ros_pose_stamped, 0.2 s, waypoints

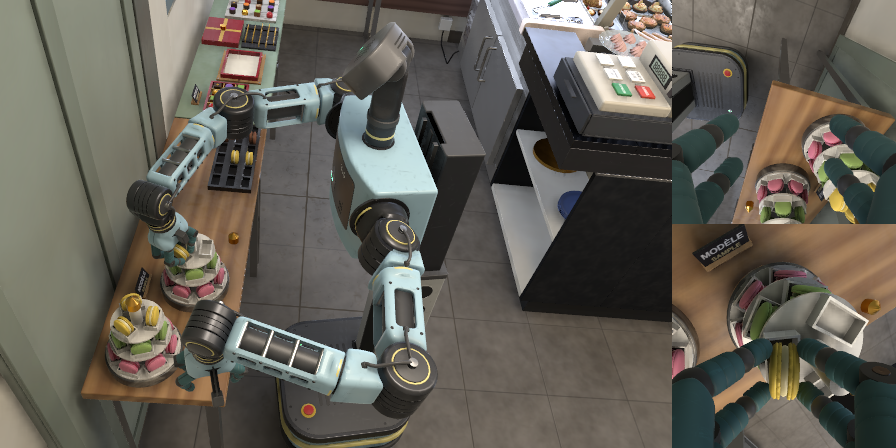R 480 23 174, -16 -21 -96, -60 -76 26, 16, tips 19 -16 131, 19 17 131, -19 16 131, -19 -17 131. L 411 374 241, 2 -21 -98, 99 11 0, 63, tips 19 40 131, 19 -40 131, -19 -40 131, -19 40 131. Base. Camera 378 896 1203, -19 -66 -73, -98 16 11
right_pose: {position: {x: 0.4799, y: 0.0234, z: 0.1735}, orientation: {x: 0.936, y: -0.326, z: -0.044, w: 0.125}}
right_gripper: {position: 0.0164}
right_thumb: {thumb_x: 0.0186, thumb_y: -0.0157, thumb_z: 0.1311}
right_index: {index_x: 0.0186, index_y: 0.0169, index_z: 0.1307}
right_middle: {middle_x: -0.0186, middle_y: 0.0162, middle_z: 0.1311}
right_ring: {ring_x: -0.0186, ring_y: -0.0172, ring_z: 0.1310}
left_pose: {position: {x: 0.4113, y: 0.3735, z: 0.2410}, orientation: {x: 0.662, y: 0.742, z: -0.069, w: 0.078}}
left_gripper: {position: 0.0634}
left_thumb: {thumb_x: 0.0185, thumb_y: 0.0398, thumb_z: 0.1310}
left_index: {index_x: 0.0186, index_y: -0.0398, index_z: 0.1315}
left_middle: {middle_x: -0.0186, middle_y: -0.0398, middle_z: 0.1315}
left_ring: {ring_x: -0.0186, ring_y: 0.0396, ring_z: 0.1313}
base: {forward: 0.0000, left: 0.0000, turn_left: 0.000}

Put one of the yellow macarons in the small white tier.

right_pose: {position: {x: 0.4790, y: 0.0228, z: 0.1699}, orientation: {x: 0.936, y: -0.325, z: -0.044, w: 0.125}}
right_gripper: {position: 0.0014}
right_thumb: {thumb_x: 0.0185, thumb_y: -0.0131, thumb_z: 0.1307}
right_index: {index_x: 0.0186, index_y: 0.0125, index_z: 0.1292}
right_middle: {middle_x: -0.0186, middle_y: 0.0111, middle_z: 0.1299}
right_ring: {ring_x: -0.0186, ring_y: -0.0126, ring_z: 0.1296}
left_pose: {position: {x: 0.4112, y: 0.3736, z: 0.2410}, orientation: {x: 0.662, y: 0.742, z: -0.068, w: 0.078}}
left_thumb: {thumb_x: 0.0185, thumb_y: 0.0397, thumb_z: 0.1314}
left_index: {index_x: 0.0186, index_y: -0.0402, index_z: 0.1315}
left_middle: {middle_x: -0.0186, middle_y: -0.0402, middle_z: 0.1315}
left_ring: {ring_x: -0.0186, ring_y: 0.0400, ring_z: 0.1314}
base: {forward: 0.0000, left: 0.0001, turn_left: 0.000}
